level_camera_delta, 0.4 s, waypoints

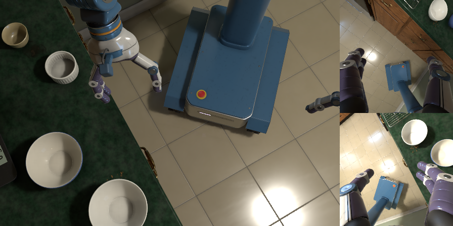R -86 748 276, 19 88 -43, -98 18 -8, 92, tips 0 -57 146, 12 51 147, -12 51 147. L 343 727 194, -32 91 -26, -88 -19 43, 126, tips 0 75 145, 12 -74 147, -12 -74 147. Camera 1068, 0 96 29, 100 0 0

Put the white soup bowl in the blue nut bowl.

R483549471498526479470t500513500i500481500m500481500 L500500501500500500500
